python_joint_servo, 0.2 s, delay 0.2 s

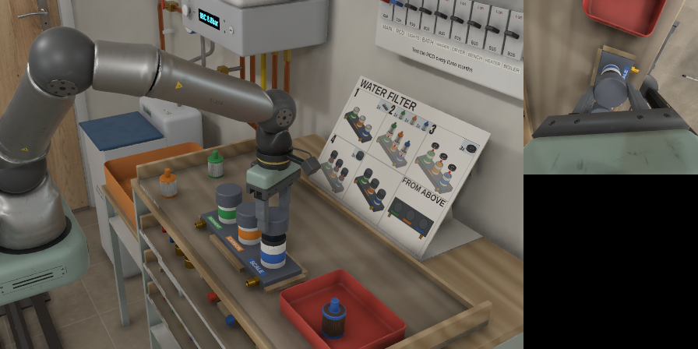R joints 82 43 64 101 -43 65 -116, 447 -311 137, 0 0 -100, -93 -37 0, 57. Torso joints 523. Camera -64 -1145 752, 44 76 -47, 86 -50 0
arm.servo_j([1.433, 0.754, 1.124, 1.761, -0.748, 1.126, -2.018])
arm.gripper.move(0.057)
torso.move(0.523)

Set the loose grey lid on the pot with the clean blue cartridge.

arm.servo_j([1.433, 0.777, 1.120, 1.777, -0.779, 1.107, -1.997])
arm.gripper.move(0.047)
